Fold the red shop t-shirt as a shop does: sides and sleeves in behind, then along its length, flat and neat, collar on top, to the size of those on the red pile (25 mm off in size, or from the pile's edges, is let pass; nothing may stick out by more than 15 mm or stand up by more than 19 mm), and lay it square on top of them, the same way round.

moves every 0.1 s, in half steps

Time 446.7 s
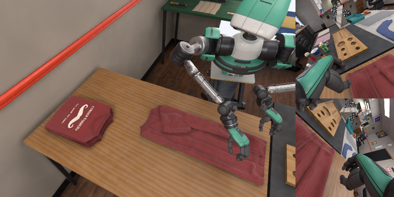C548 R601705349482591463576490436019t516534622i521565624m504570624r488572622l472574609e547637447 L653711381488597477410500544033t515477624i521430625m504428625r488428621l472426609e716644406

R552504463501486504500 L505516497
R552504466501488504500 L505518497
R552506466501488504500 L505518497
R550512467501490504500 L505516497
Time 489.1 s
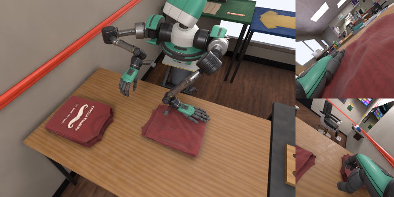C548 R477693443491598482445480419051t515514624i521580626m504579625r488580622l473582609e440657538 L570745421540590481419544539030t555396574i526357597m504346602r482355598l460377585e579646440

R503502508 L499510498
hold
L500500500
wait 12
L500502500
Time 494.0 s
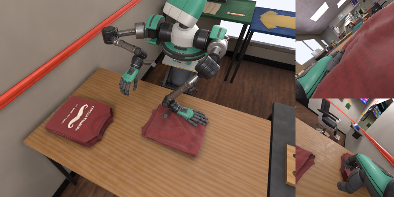C548 R477694444491598482443480420051t515514624i521580626m504579625r488580622l473582609e441657538 L570752421540590481419544539031t556396574i527355596m504346601r482355597l460377585e578653440

L502498499e513504494
L502486499i500504503m500502502e522498490
L502476496i500504503m500501501e526496488
L502468496m500501500e532492486
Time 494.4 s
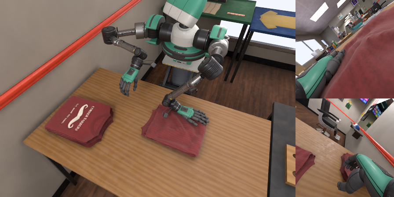C548 R477694443491598482443480420051t515514624i521580626m504579625r488580622l473582609e441657538 L570748420540590482419544540029t555397575i527359599m504347603r482355597l460377585e581652438

L502464496501502502500t500499500i500499499m500500499e538490485
L501464494i500497498m500499499e534494487
L501468494500502500500e529494490
L501470494500502500500t501500499e522494493
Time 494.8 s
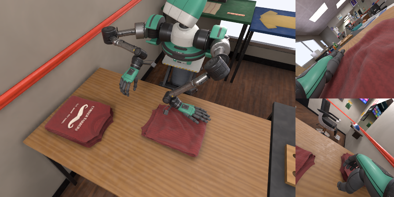C548 R477694443491598482443480420051t515514624i521580626m504579625r488580622l473582609e441657538 L570741419539590481420543541030t556396575i527356597m504346602r482355597l460377585e588651435

L503478493500504500500t500500499e518490495
L503486493500506500500
L504490492500508500500
L506494491500512500500
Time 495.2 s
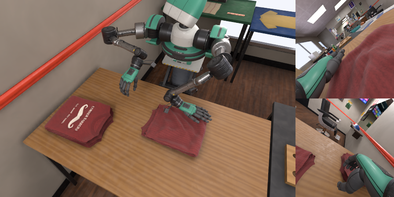C548 R477694443491598482443480420051t515514624i521580626m504579625r488580622l473582609e441657538 L571738418538590480422543545030t555396574i527356597m504346602r482355597l460377585e591649435

L507496488500518500500
L507496488500522500500
L509494489500524500500
L511494488500528500500
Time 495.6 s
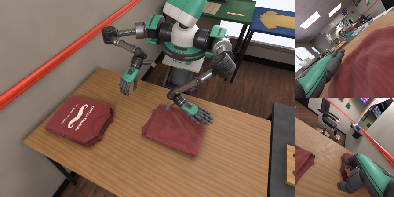C548 R477694443491598482443480420051t515514624i521580626m504579625r488580622l473582609e441657538 L572737415534590474430543557030t556396574i527356597m504346602r482355597l460377585e594645435

L512496485500532500500
L512498485500534500500e534494494
L510496486500534500500e551502490
L511498488498534501500e554506491
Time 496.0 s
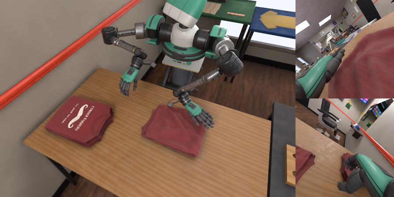C548 R477694443491598482443480420051t515514624i521580626m504579625r488580622l473582609e440658538 L574736411527590467446543573030t556396574i527356597m504346602r482355597l460377585e601643433

L511498488498534501500e552500495
L509500489500534500500e548502497
L507498488500532500500e554504498
L506500491500530500500e557508499
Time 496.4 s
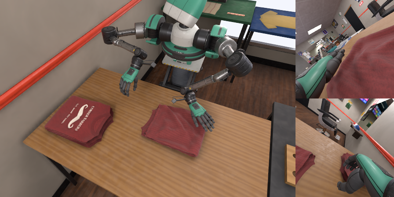C548 R477694443491598482443480420051t515514624i521580626m504579625r488580622l473582609e441657538 L575736409518590461466543583030t556396574i527356597m504346602r482355597l460377585e612644433

L506500491498530501500e558504500
L506502491499530503500e563514504
L506502491501530502500e579518507
L507502493500532500500e585524513
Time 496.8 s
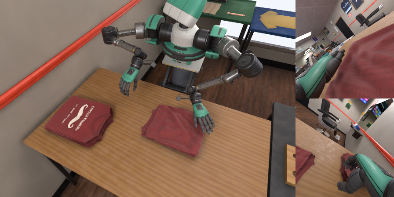C548 R477694443491598482443480420051t515514624i521580626m504579625r488580622l473582609e441657538 L576737407509590458485543589030t556396574i527356597m504346602r482355597l460377585e626646434

L507504493498532501500e581528518
L507504493498530501500e580528524
L504504492500528500500e575526527
L504504492500528500500e568520530
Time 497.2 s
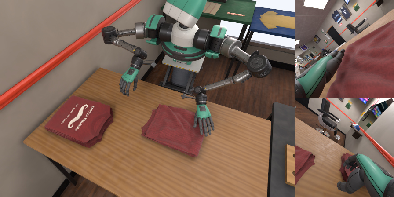C548 R477694443491598482443480420051t515514624i521580626m504579625r488580622l473582609e441657538 L577737405500590457505543590030t556396574i527356597m504346602r482355597l460377585e642652438

L504508495501526502500e560518530
L505506497499522503500e553518530
L503508498499520503500
L502506496500518500500e534512523
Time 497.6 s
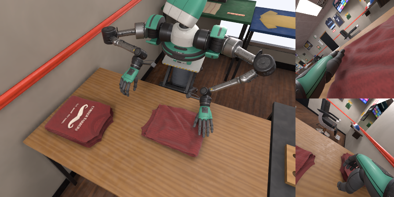C548 R477694443491598482443480420051t515514624i521580626m504579625r488580622l473582609e441657538 L577739405492590458519543588030t556396574i527356597m504346602r482355597l460377585e653655444

L501508497500516500500
L502510499500512500500e523514516
L503516501501510502500e516516513
L503522501501510502500e511516509
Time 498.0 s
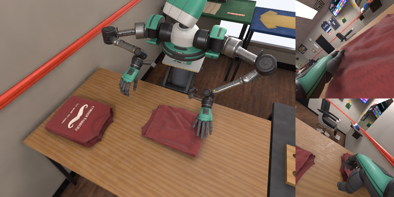C548 R477694443491598482443480420051t515514624i521580626m504579625r488580622l473582609e441657538 L578742404488590459527543586030t556396574i527356597m504346602r482355597l460377585e658658447

L500528500498508501500e504518502
L500532500500506500500e501524502
L498532501501506502500e501522502
L500528500500506500500e497516499
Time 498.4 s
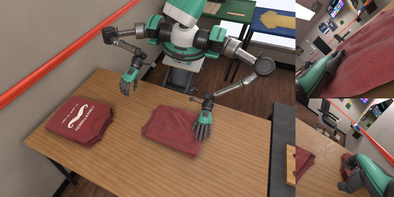C548 R477694443491598482443480420051t515514624i521580626m504579625r488580622l473582609e441657538 L577749404486590459531543585030t556396574i527356597m504346602r482355597l460377585e658662448

L501516502
L501506502t500500501
hold
hold
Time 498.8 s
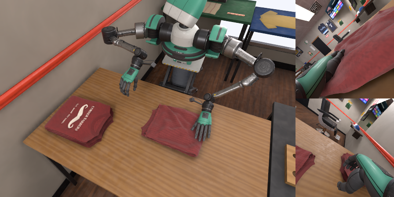C548 R477694443491598482443480420051t515514624i521580626m504579625r488580622l473582609e441657538 L578750404486590459532543584030t556396575i527356597m504346601r482355597l460377585e658663448

hold
L500506500m500501501
L500510500
L500514500
L501516502m500502502
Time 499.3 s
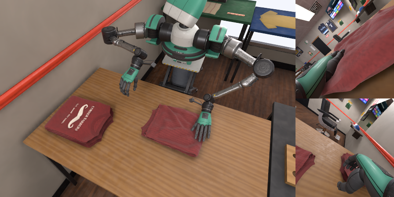C548 R477694443491598482443480420051t515514624i521580626m504579625r488580622l473582609e441657538 L577751404486590459532544584031t556396574i527356596m504345600r482355597l460377585e657664447

L501518502
L501520502502500499500t501500500i500501501m501503503
L502522503m501504504
L504524502
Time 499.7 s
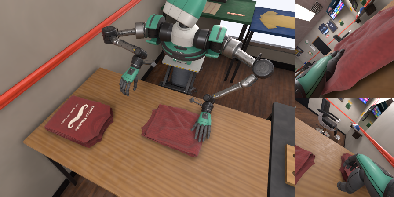C548 R477694444491598482443480420051t515514624i521580626m504579625r488580622l473582609e441657538 L577752404484590459531544584031t556395574i527356596m504345599r482355597l460377585e657664447

L504526502t499500501m501505506
Lt501501501i500502502
L504526502m501506507
Lt502502502m501507508
L504528502i500503503
Lm501507509
